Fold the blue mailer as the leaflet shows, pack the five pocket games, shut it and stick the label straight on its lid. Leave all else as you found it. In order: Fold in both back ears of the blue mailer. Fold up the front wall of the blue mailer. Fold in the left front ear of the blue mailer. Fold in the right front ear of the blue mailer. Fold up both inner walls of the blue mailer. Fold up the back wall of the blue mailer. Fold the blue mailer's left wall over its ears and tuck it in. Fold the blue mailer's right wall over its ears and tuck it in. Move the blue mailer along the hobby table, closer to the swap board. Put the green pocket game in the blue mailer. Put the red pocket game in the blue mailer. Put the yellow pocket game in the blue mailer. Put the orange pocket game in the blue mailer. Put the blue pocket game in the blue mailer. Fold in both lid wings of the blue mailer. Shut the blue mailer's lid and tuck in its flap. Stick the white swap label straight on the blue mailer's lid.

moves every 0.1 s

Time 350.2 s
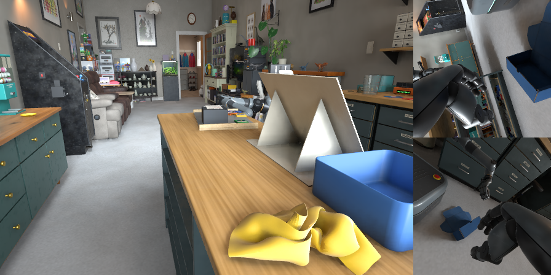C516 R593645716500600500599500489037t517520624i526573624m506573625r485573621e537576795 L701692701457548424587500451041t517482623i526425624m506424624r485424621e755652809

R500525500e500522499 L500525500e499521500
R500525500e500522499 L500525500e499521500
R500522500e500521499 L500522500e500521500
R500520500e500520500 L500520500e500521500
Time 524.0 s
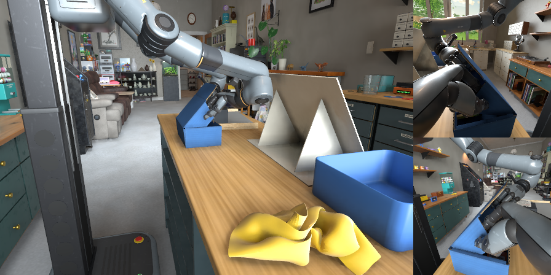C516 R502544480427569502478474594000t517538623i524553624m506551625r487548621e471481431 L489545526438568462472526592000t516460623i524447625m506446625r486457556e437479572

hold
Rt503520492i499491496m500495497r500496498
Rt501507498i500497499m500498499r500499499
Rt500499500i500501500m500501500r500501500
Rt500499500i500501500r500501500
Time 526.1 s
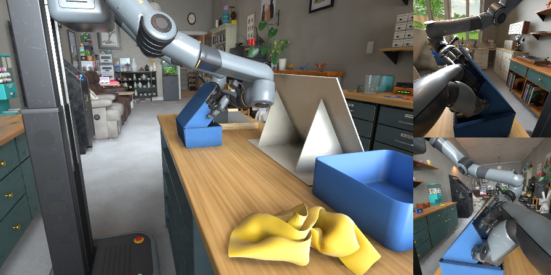C516 R505540481426563524495460592037t517520623i526573624m506573625r485573621e470481430 L489545526438569462472526592000t517460624i524446625m506446624r486457556e437479572

R511491492508508503500
R510494483505506502500
R509497473
R507498467500500499500
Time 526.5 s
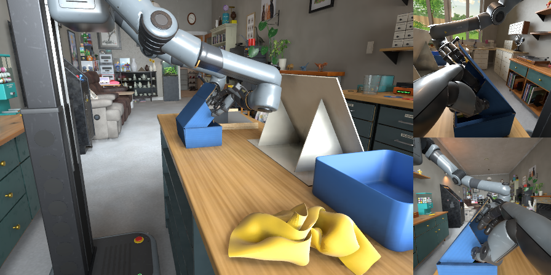C516 R510537475427558535505453588037t517520623i526573624m506573625r485573621e472479427 L489545526438569462472526592000t517460624i524446625m506447624r486457556e437479572

R505498468498498498500
R502499480
R501500493
hold
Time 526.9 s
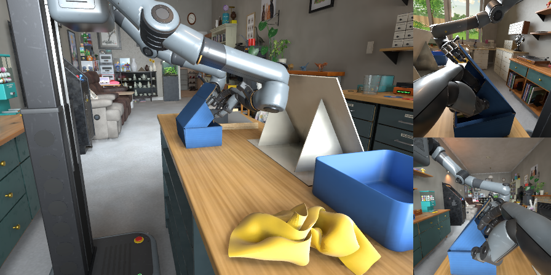C516 R511537465427560533502454589037t517520623i526573624m506573625r485573621e473477425 L489545526438569462472526592000t517460624i524446625m506447624r486457556e437479572

hold
hold
R501495497496504496500t500497500i500504500m500504500r500504500e482509474
R500488495493508493500t500491500i501509500m500509500r499509500e467514456
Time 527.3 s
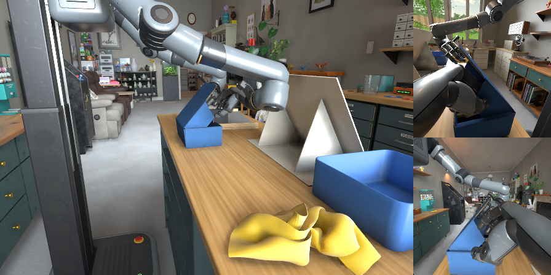C516 R512536465430563533503456590038t517519623i526574624m506574625r485574621e471478421 L489545526438569462472526592000t517460624i524446625m506447624r486457556e437479572

R496484493492510492500t500486500i501514500m500514500r499514500
R496482492491511491500t500483500i502517500m500517500r498517500
R496482493491511491500t500482500i502518500m500518500r498518500
R497482495491512491500t500482499i501514500m500518500r498517500 Lt503475489i499515493m500509495
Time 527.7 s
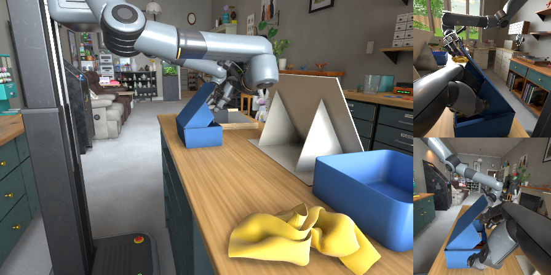C516 R511529462444576533512468594076t517501623i528593625m506593625r483593621e455481403 L488545525438569462472526592000t517460624i524446625m506447624r486457556e437479572

R497483497491512491500t500486499i501510500m500514500r499510500
R497483498491512491500i501506499r499507500
R497484500492512491500i500505499r500504500
R496484503492513492500
